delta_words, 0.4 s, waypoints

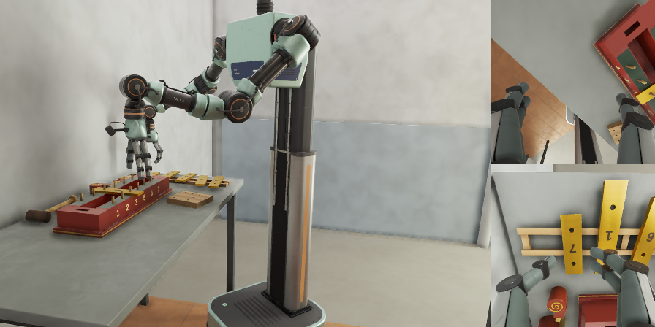R -461 361 1814, 2 100 -1, 99 -2 -16, 50, tips 0 -34 145, 12 33 146, -12 33 146. L -312 241 1069, 0 100 0, -54 0 84, 126, tips 0 75 145, 12 -74 147, -12 -74 147. Base. Camera 1222, 0 20 98, 100 -2 0

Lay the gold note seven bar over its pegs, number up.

R right 2 down 73 away 2 tipaway 0 open 1t500500500i500500500m500499500 L right 0 tipaway 0 B500500500
